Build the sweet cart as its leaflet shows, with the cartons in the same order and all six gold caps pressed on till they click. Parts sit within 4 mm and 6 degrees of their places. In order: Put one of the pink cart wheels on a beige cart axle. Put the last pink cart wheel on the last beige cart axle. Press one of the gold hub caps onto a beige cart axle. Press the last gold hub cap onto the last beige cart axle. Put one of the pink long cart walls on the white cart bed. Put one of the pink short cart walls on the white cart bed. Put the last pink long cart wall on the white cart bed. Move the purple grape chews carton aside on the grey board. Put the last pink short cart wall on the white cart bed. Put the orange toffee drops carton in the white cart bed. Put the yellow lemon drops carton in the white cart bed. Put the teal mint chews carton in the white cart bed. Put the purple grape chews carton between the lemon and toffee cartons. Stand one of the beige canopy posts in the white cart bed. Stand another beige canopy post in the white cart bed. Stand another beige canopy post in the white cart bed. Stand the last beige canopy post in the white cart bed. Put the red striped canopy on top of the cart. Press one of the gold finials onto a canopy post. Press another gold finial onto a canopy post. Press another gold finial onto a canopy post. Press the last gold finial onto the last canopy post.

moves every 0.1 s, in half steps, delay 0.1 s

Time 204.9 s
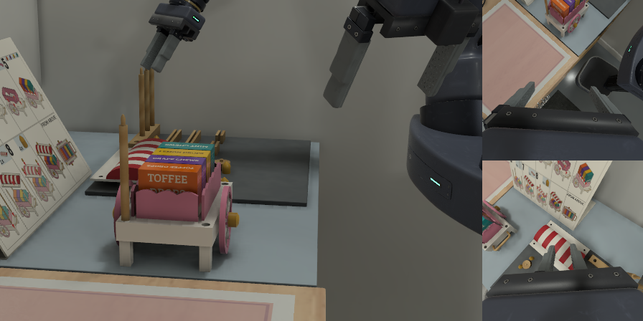C516 R460564614454582466441500581029e557480629 L539539429475589539584500554110e609458453

R496518608500530500500
R496518610500530500500
R496520610502530500500
R492524596502528500500
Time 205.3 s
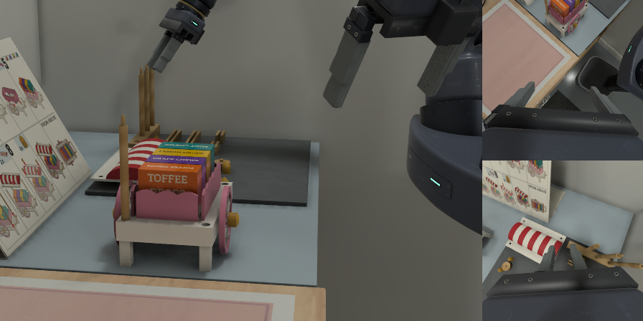C516 R459568638448582477460501592029e557484633 L539539429475589539584500554110e609458453

R490526582500524500500
R490522554500518500500
R490518530500512502500
hold
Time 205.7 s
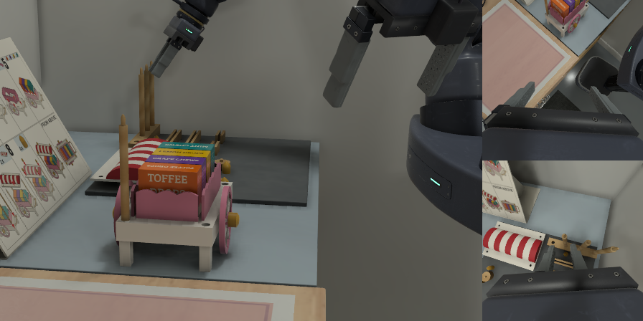C516 R457573652445582485475501597029e554489637 L539539430475589539584500554110e609458453

R500502502
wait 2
R502498498
hold
R501498496
R501498496
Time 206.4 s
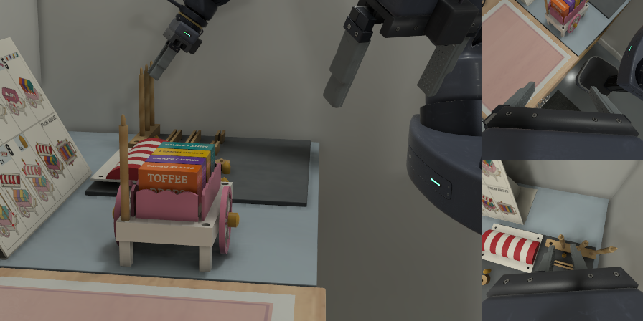C516 R456574654444582486477500597029e554490637 L539539429475589539584500554110e609458453

hold
hold
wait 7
R494510499
R485524496
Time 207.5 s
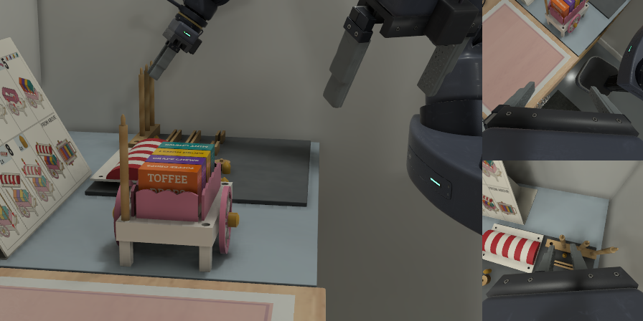C516 R455574653444582486477500597029e554490637 L539539429475589539584500554110e609458453

R477536493
R474538492
R479532493
R485522496
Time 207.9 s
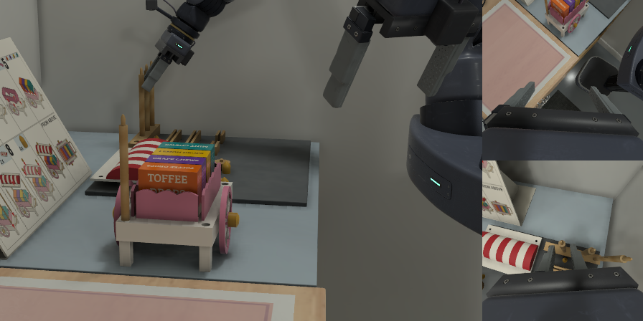C516 R451582652444582486477501597029e549496637 L539539429475589539584500554110e609458453

R492510499
hold
R502498498
R502498500500500500470
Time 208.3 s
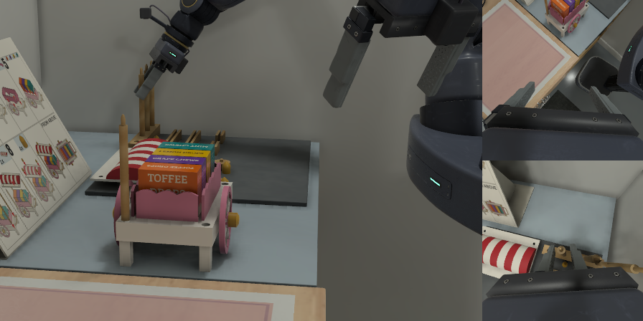C516 R448585652444582486477500597029e546500637 L539539429475589539584500554110e609458453

R502498500
hold
hold
hold
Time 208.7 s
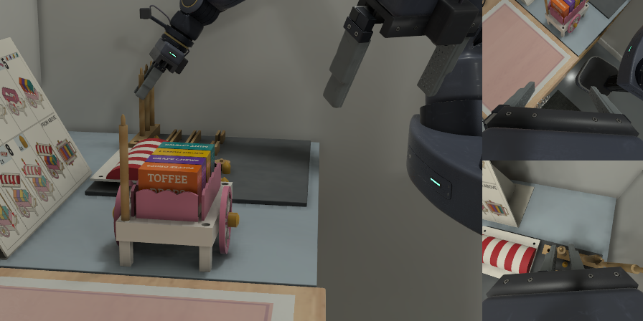C516 R448585651444582486477501597016e546500637 L539539429475589539584500554110e609458453

hold
hold
hold
R502484500
R502468500
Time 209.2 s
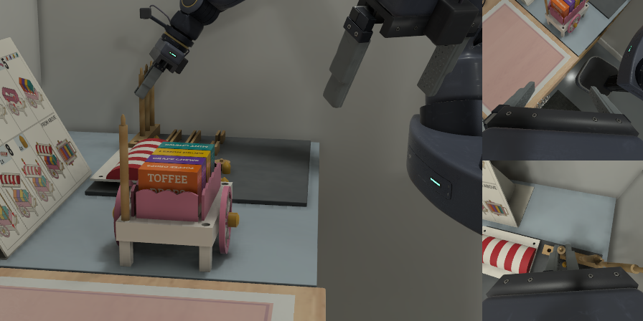C516 R448585652444582486477500597010e546500637 L539539429475589539584500554110e609458453

R502454500
R503444495
R509434476500494500500
R515430453500488500500
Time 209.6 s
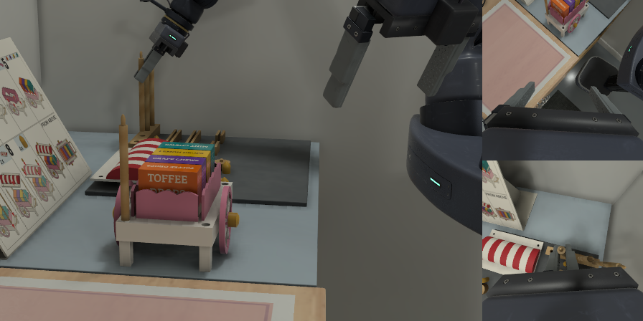C516 R448576651444582486477501597010e548495635 L539539429475589539584500554110e609458453

R521436426500484500500
R527444409500482500500
R529454399500482500500
R529462399500482498500
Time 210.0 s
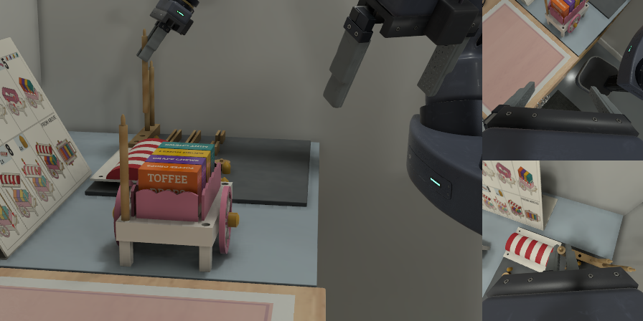C516 R453561634446582480465500594010e554484630 L539539429475589539584500554110e609458453

R531466396500482498500
R531470396500482500500
R532472392500482500500
R530472392500482500500
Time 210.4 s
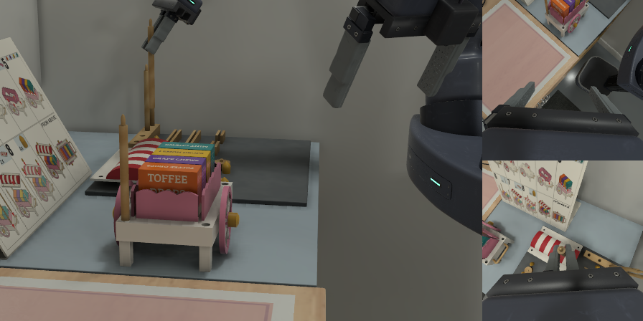C516 R459555611450582473453500588010e560475624 L539539429475589539584500554110e609458453

R531476396500482500500
R531478396500482500500
R533478394498482500500
R532476392498482500500
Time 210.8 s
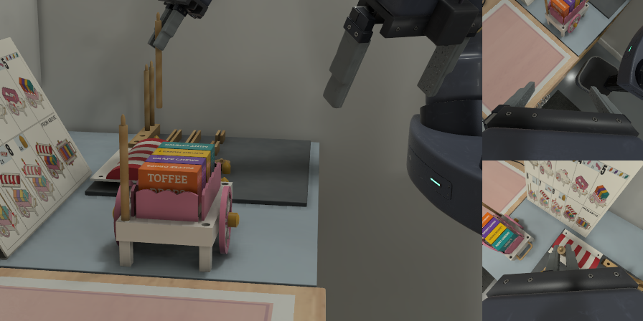C516 R465550591453582468443499582010e563469618 L539539429475589539584500554110e609458453

R531478394500482500500
R531480394500484500500
R532482392500482500500
R533484394500482500500
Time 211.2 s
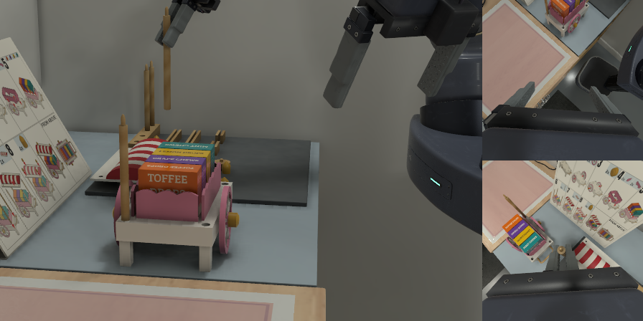C516 R472545564458582461432500573010e564466613 L539539429475589539584500554110e609458453

R533486396500482498500
R533486396498482500500
R533488394498482500500
R533492394500484500500
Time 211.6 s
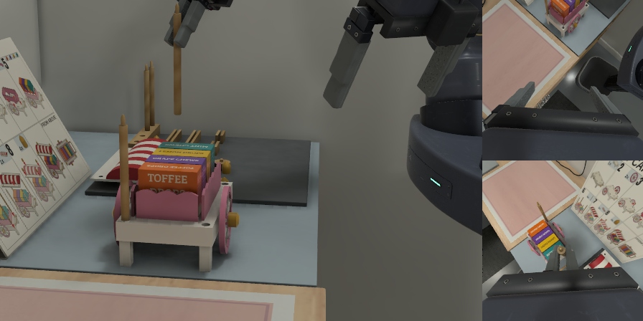C516 R479543541464582455422500563010e562465606 L539539429475589539584500554110e609458453

R533494394500484500500
R533498394500482500500
R533504394500482500500
R533512394498482500500
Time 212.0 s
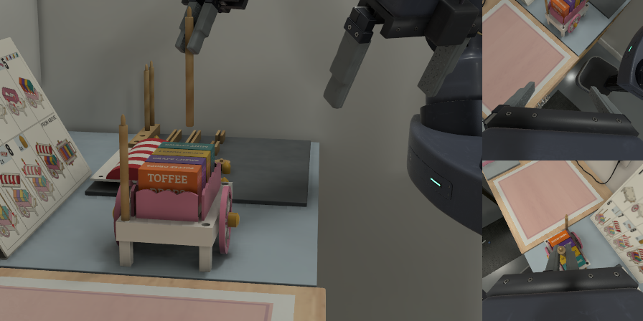C516 R485542518471582452415500552010e558465597 L539540429475589539584500554110e609458453

R532526400498482500500
R529540411498482502500
R524556432500484502500
R514566461500488500500
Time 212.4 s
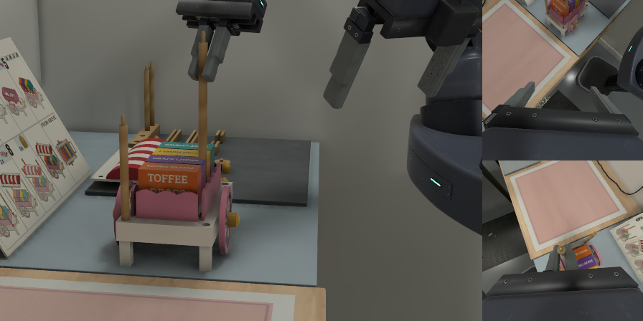C516 R491550496477582448409500540010e551469585 L539540429475589539584500554110e609458453

R508568485
R504562497498498500500
R502552502
R503540504
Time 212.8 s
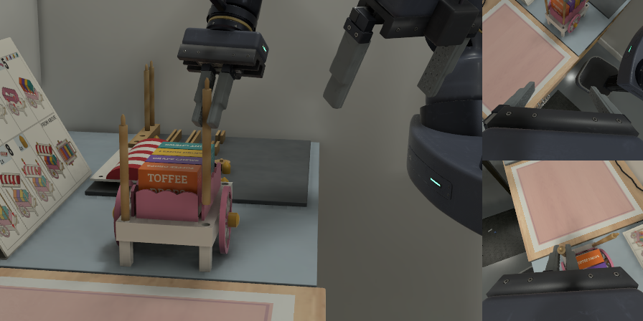C516 R493563493479582447407500536011e544475579 L539540429475589539584500554110e609458453

R503522504
hold
hold
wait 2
R501500504
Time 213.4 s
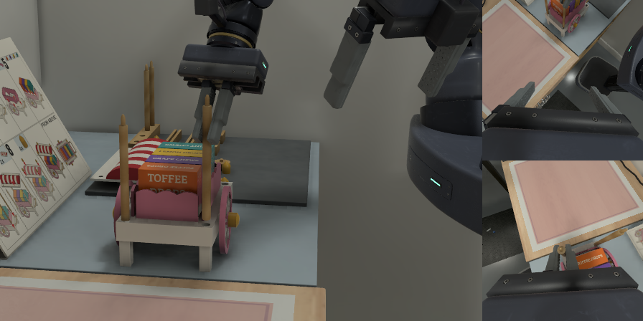C516 R493568493479582447407500536011e542477578 L539540429475588539584500554110e609458453

hold
R503498504
hold
hold
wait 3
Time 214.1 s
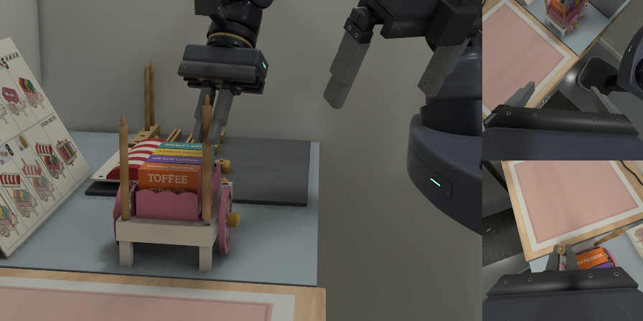C516 R493568493479582447407500536011e542477579 L539540429475588539584500554110e609458453

hold
R500502502
R500506502
R503508504
R503510504
R502510502
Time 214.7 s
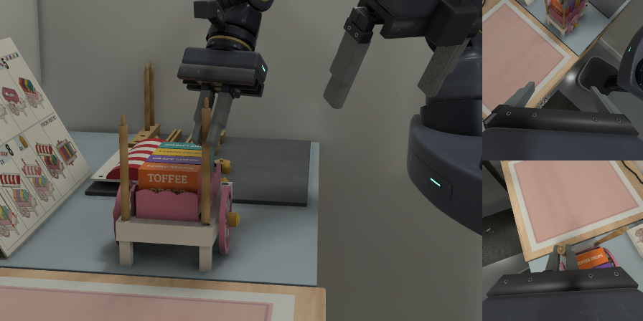C516 R493570493479582447407500536011e541478579 L539540429475588539584500554110e609458453

R502510502
R502498502
hold
hold
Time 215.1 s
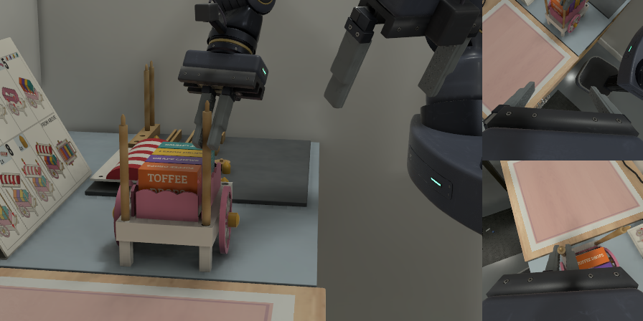C516 R493570493479582447407500536011e541478578 L539540429475588539584500554110e609458453

hold
hold
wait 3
R502496502
R500494500
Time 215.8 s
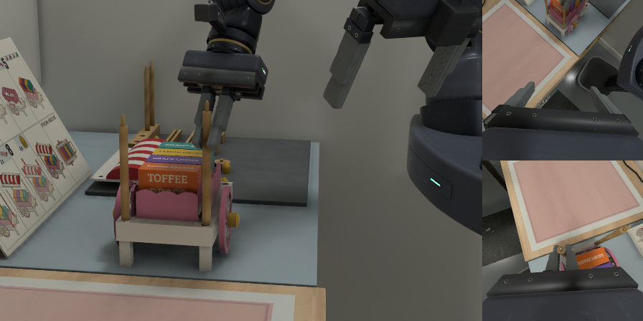C516 R493570493479582447407500536011e541478578 L539540429475588539584500554110e609458453

R500494498
R502500498
R502506500
R500508502
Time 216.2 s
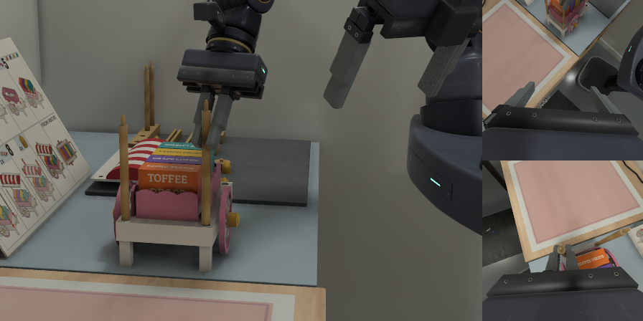C516 R493570492479582447407500536011e541478578 L539540429475588539584500554110e609458453

R501510504
R500498502
hold
hold
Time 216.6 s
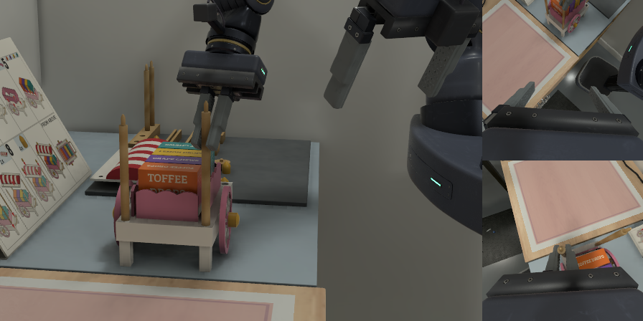C516 R492570492479582447407500536011e541478578 L539540429475588539584500554110e609458453

hold
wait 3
R503498504
R503496504
R503494504
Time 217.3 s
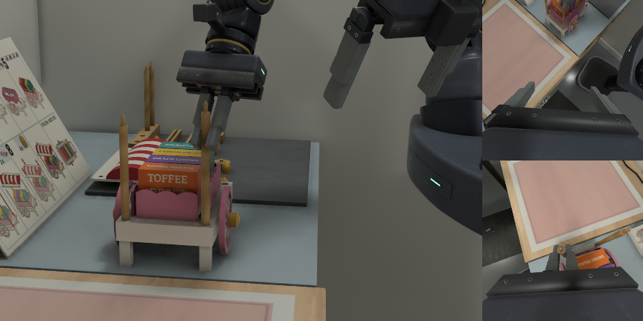C516 R492570492479582447407500536011e541478578 L539540429475588539584500554110e609458453

R505496505
R505496507
R505498507
R503500506
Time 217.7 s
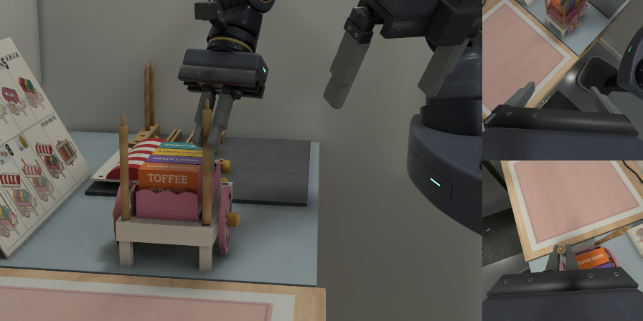C516 R493570493479582447407500536011e541478578 L539540429475588539584500554110e609458453

R503506504
R502508502
R502510502
R502514502
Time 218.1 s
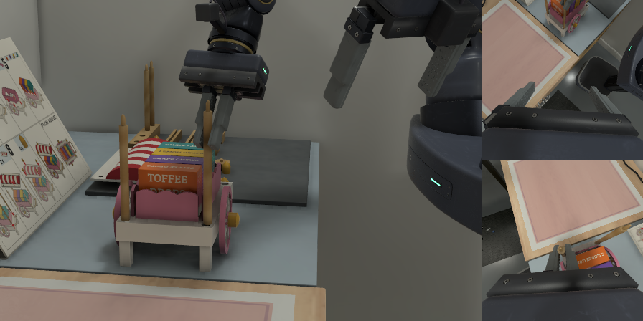C516 R493570493479582447407500536011e541478579 L539539429475588539584500554110e609458453

R500498502
hold
hold
R504498501
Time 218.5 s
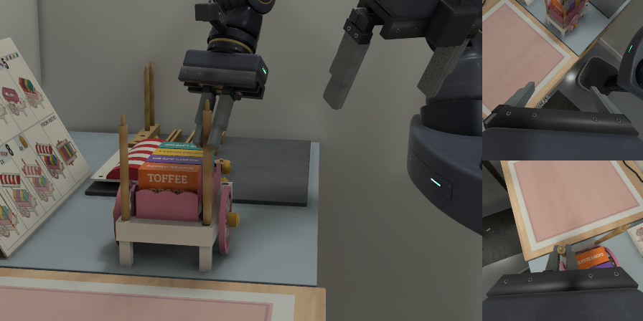C516 R493570494479582447407500536011e541478579 L539540429475588539584500554110e609458453

hold
hold
hold
R502496502
R502494502
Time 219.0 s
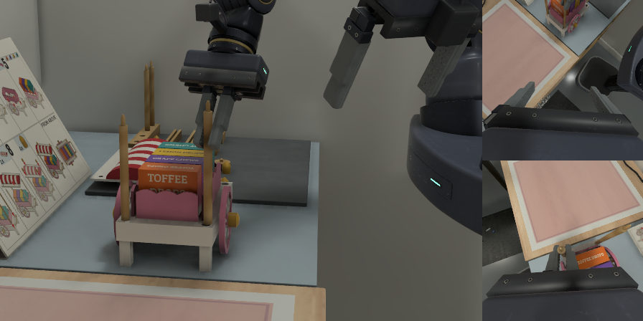C516 R493570493479582447407500536011e541478579 L539540429475588539584500554110e609458453

R502494498
R501498496
R502504500
R502508502
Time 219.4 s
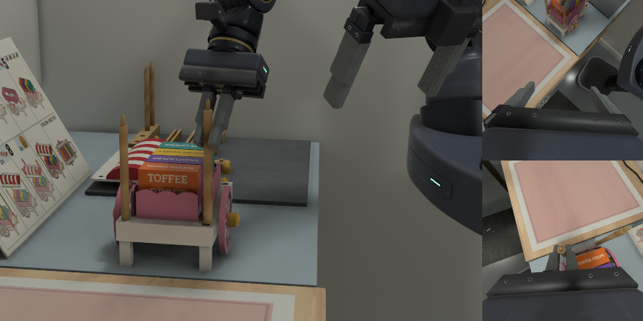C516 R493570493479582447407500536011e541478578 L539540429475588539584500554110e609458453

R501510504
R500512502
R502498502
R502498502
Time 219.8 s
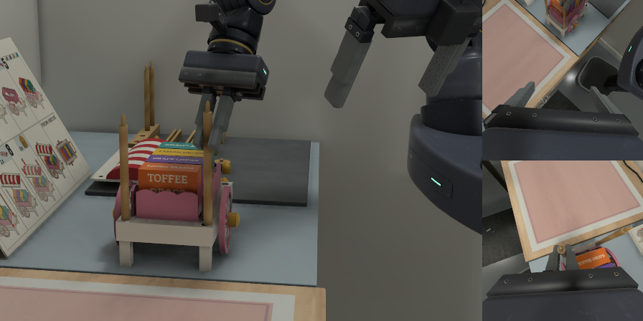C516 R493570493479582446407500536011e541478578 L539539429475588539584500554110e609458453

hold
hold
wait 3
R503496504
R501494504
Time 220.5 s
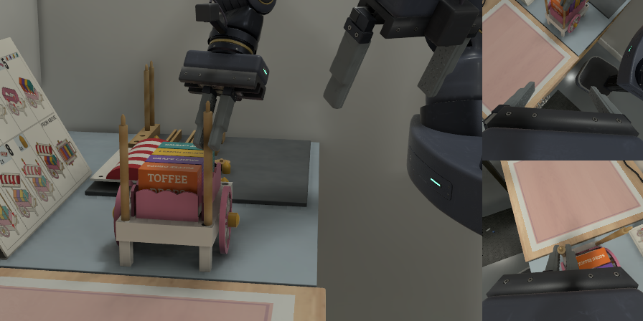C516 R493570493479582447407500536011e541478578 L539540429475588539584500554110e609458453

R497494505
R495498505
R499504504
R502508502
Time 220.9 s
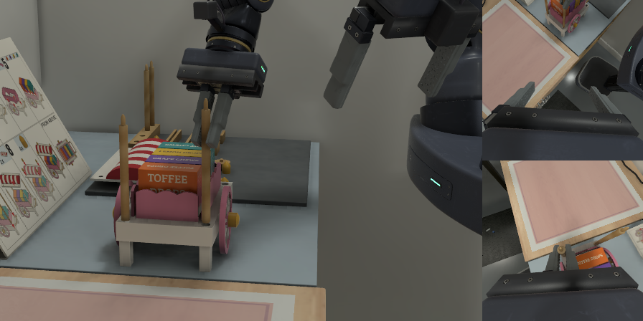C516 R492570493479582447407500536011e541478579 L539540429475588539584500554110e609458453

R502510502
R503512504
R500498502
hold
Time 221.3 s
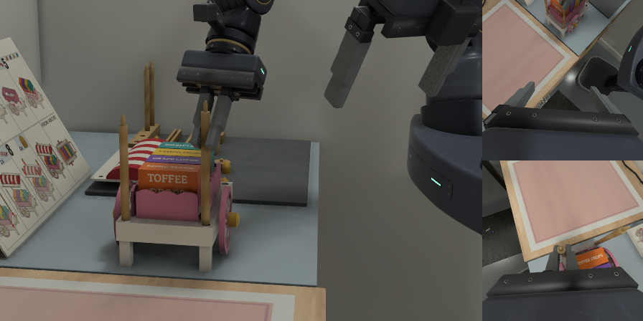C516 R492570493479582447407500536011e541478578 L539539429475588539584500554110e609458453

hold
hold
hold
hold
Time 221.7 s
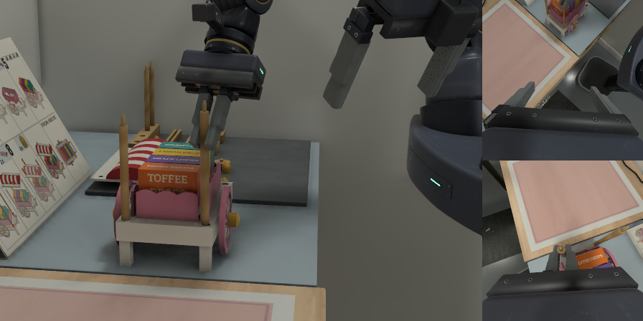C516 R492570493479582447407500536011e541478578 L539540429475588539584500554110e609458453

hold
R503496504
R504496501
R504494497
R503496495
R502502498
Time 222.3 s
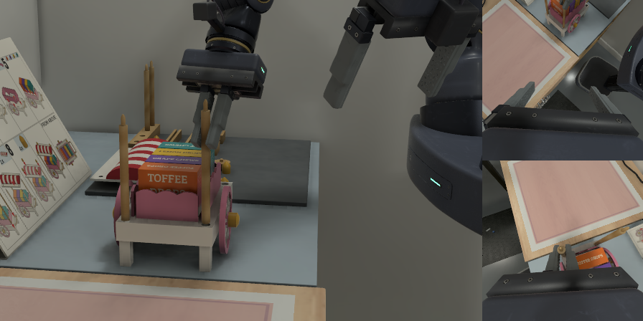C516 R492570493479582447407500536011e541478578 L539540429475588539584500554110e609458453

R502508500
R502510502
R502508502
R502508502
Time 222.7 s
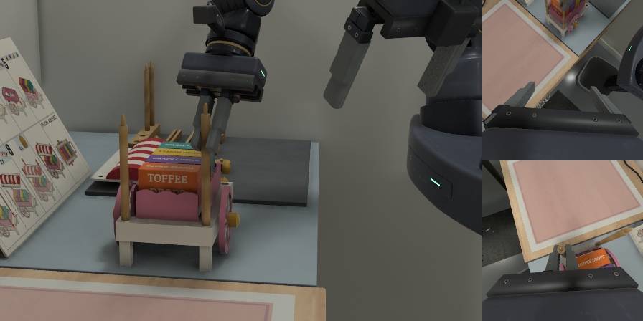C516 R492571492479582447407500536011e541479577 L539540429475588539584500554110e609458453

R502510502
R502510502
R502510502
R502510502
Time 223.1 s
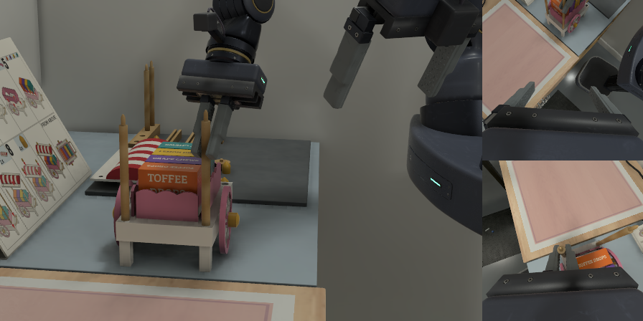C516 R492574492479582447407500536011e540480577 L539540429475588539584500554110e609458453

R502508502
R500508502
R500508502
hold
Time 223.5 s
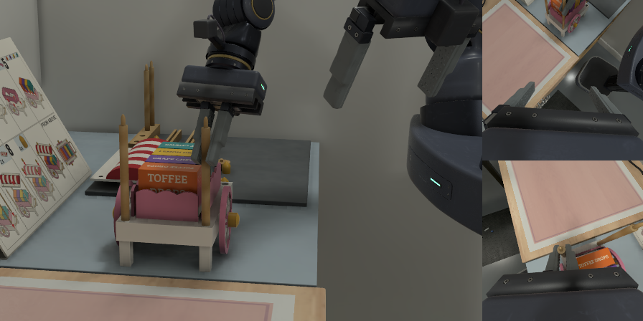C516 R492576492479582447407500536011e539481576 L539540429475588539584500554110e609458453

R502502502
hold
hold
R502498502
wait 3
R502498502500500500513
hold
hold
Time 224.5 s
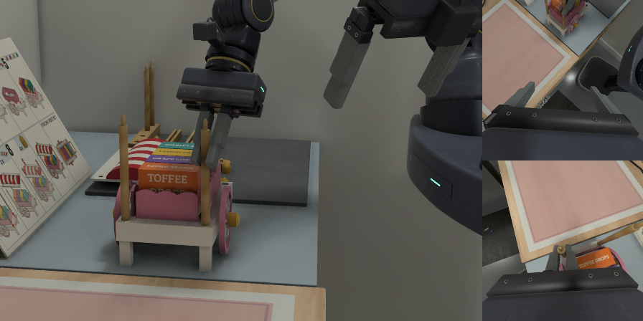C516 R492576492479582447407500536011e539481576 L539540429475588539584500554110e609458453

hold
hold
hold
R506482515
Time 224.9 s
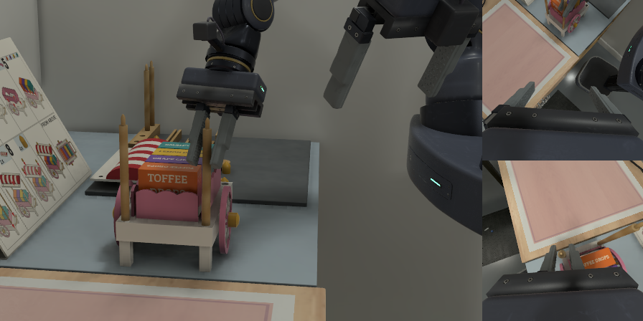C516 R492576492479582447407500536024e539481576 L539540429475588539584500554110e609458453

R512464528
R516448536
R516442542500502500506
R509440559500508500500
